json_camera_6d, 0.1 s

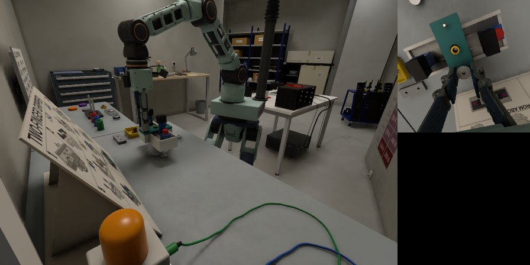R -192 -31 648, -1 92 38, 54 33 -78, 25. Base. Camera 349, 1 -92 -38
{"arm": {"position": [-0.192, -0.031, 0.648], "rotation": [0.843, -0.199, 0.500, 0.538, 0.327, -0.777], "gripper": 0.025}, "base": [0.000, 0.000, 0.000]}

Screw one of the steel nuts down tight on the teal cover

{"arm": {"position": [-0.193, -0.032, 0.647], "rotation": [0.996, -0.025, 0.087, 0.090, 0.381, -0.920], "gripper": 0.000}, "base": [0.000, 0.000, 0.000]}
